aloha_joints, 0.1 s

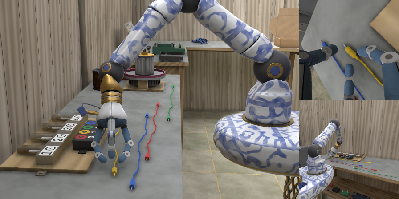R joints 4 46 22 96 34 43 68, 520 257 41, -10 61 -79, 12 -78 -61, 40, tips 0 -32 146, 22 13 146, -22 13 146. Torso joints 534. Base. Camera 353 1152 441, 7 -96 -26, -100 -8 0
[0.061, 0.798, 0.379, 1.678, 0.587, 0.759, 1.179, 0.28, 0.000, -0.032, 0.146, 0.022, 0.013, 0.146, -0.022, 0.013, 0.146, 0.534, 0.000, 0.000, 0.000]

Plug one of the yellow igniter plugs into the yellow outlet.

[0.064, 0.803, 0.380, 1.682, 0.588, 0.753, 1.173, 0.24, 0.000, -0.025, 0.147, 0.020, 0.012, 0.147, -0.020, 0.012, 0.147, 0.534, 0.000, 0.000, 0.000]
